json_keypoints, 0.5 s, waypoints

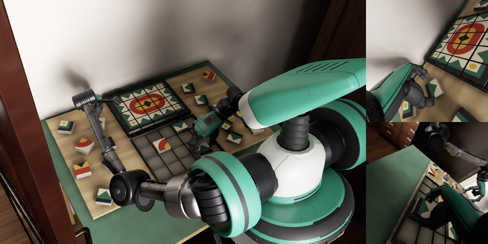R 381 15 63, 0 7 -100, 1 100 7, 45, tips 15 16 124, 24 75 125, 6 75 125, -11 43 56, -22 42 51. L 695 281 58, 2 -1 -100, -90 44 -2, 57, tips 15 -11 125, 24 -83 125, 6 -82 125, -10 -40 66, -21 -39 60. Base. Camera -258 570 1070, 56 -40 -72, -52 -85 7
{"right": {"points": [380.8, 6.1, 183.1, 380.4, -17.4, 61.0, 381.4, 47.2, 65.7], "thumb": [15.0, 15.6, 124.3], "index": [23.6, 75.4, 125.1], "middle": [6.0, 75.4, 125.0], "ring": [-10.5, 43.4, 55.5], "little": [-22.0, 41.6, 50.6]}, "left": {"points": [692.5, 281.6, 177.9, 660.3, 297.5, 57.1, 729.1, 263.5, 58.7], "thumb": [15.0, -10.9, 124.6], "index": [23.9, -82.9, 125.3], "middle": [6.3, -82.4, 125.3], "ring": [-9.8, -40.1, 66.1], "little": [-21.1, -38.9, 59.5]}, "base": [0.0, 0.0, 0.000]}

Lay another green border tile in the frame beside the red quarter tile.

{"right": {"points": [377.7, 7.5, 181.6, 377.2, -7.7, 60.0, 377.0, 42.0, 64.0], "thumb": [16.0, 37.2, 120.3], "index": [22.6, 64.7, 123.1], "middle": [5.6, 64.9, 122.1], "ring": [-10.7, 43.7, 55.3], "little": [-21.6, 41.5, 50.6]}, "left": {"points": [695.3, 282.1, 173.7, 663.0, 297.9, 52.9, 732.6, 264.8, 54.6], "thumb": [15.0, -11.2, 124.6], "index": [23.9, -83.0, 125.3], "middle": [6.3, -82.3, 125.4], "ring": [-9.9, -40.2, 66.3], "little": [-20.8, -38.9, 59.5]}, "base": [0.2, 0.0, 0.000]}
